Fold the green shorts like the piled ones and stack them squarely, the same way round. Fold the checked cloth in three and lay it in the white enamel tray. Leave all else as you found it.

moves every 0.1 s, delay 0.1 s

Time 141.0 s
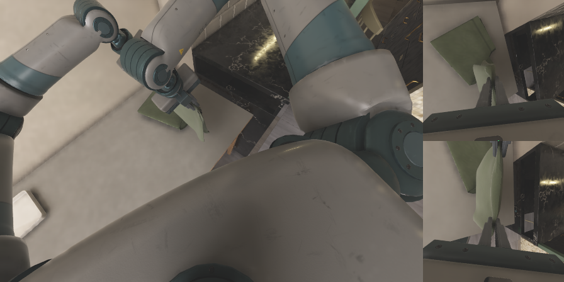C565 R485605340522589539570458557009e530519368 L453605375533589531565454561010e377563291 E472565

R494497541505493497500e513499502 L485497532505492498500
R494497541505493497500e513498502 L485497532505492498500
R494498541506494497500e511498502 L485497532505493498500
R494498542506493497500e511500502 L485498532505493497500
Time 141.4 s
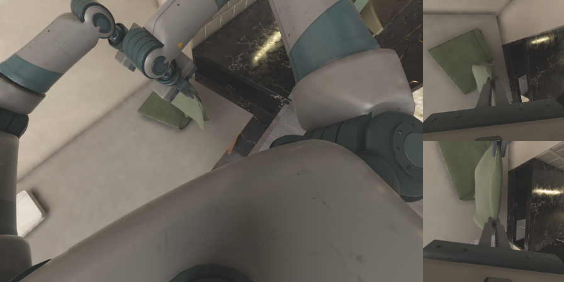C565 R483605352522587544565453560009e534518368 L449605384532587538559451564010e378564291 E472565

R494498542506493497500e510500502 L486498532505493497500
R494498542505493497500 L486498532505492497500
R494498541505494497500 L486498532505492498500
R493498541505494497500 L486499531505492498500
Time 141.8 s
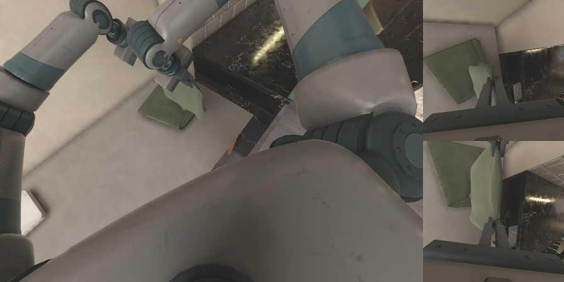C565 R481605366521584550559448562009e537518369 L444605395532584544552446566010e380564293 E472565

R493499541505493497500 L486500531505493498500e510502507
R493499541505493497500 L486500531505493497500e511502508
R493500541505493497500 L485500530505492497500e511502508
R493500541505493497500 L486500530505492497500e513502510
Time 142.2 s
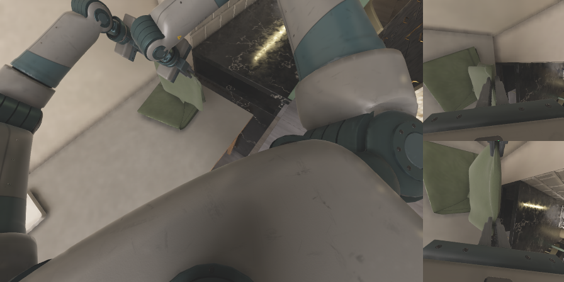C565 R479605380521581555552443563009e539519369 L440605406531581550545441567010e383565295 E472565

R493500541506494497500 L486500530505492498500
R492500541506494497500 L487500530505493498500
R493501540505494497500 L487500529505493498500
R493501535505494498500 L488501526504493498500
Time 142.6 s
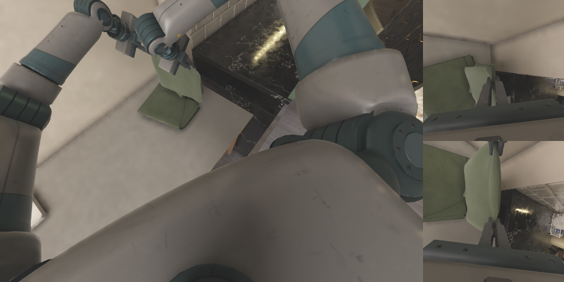C565 R476605396519576562545437563009e540520369 L435606418528577557537436567010e389565299 E472565

R494501530504494498500 L489501522504494498500
R496500523 L493500516
R497499516502497499500 L494499511503497499500
R498499509502498499500 L496498506
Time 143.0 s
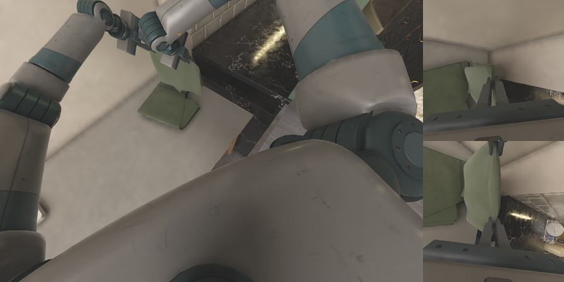C565 R475606405517574565541435564009e540521370 L432607424527575561533434567010e392566301 E472565

hold
hold
hold
hold
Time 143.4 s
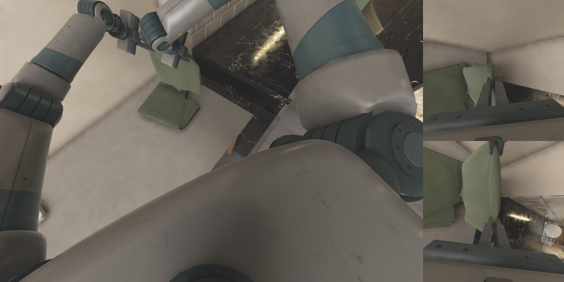C565 R474606406517573566540434564009e540521370 L431607425526574562532433567010e393566301 E472565

hold
hold
hold
hold
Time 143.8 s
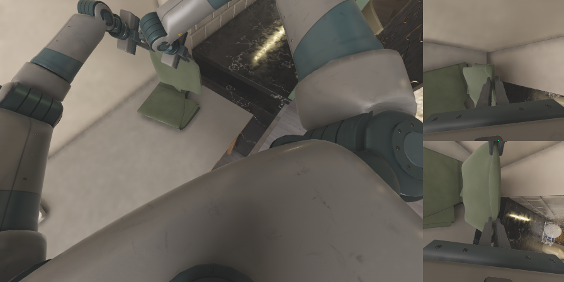C565 R474606406517573566540434563009e540521370 L431607425526574562532433567010e393566301 E472565

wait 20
R500504497 L500504497500499500500
R499511496 L499511496
R497519492500500500500 L497519492
R495524489 L495524489
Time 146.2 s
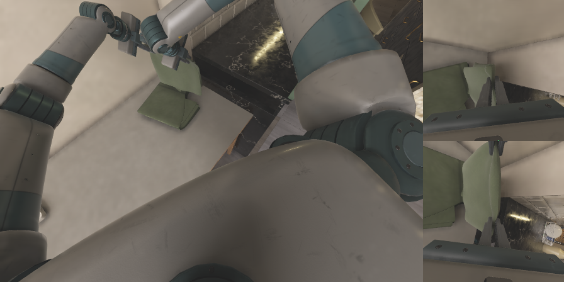C565 R474609406517573566540434563009e539522370 L431609425526574562531433567010e392567301 E472565

R492525483 L493525483
R491524479 L491524479e484516485
R490522476 L490522476
R489521474 L489521474
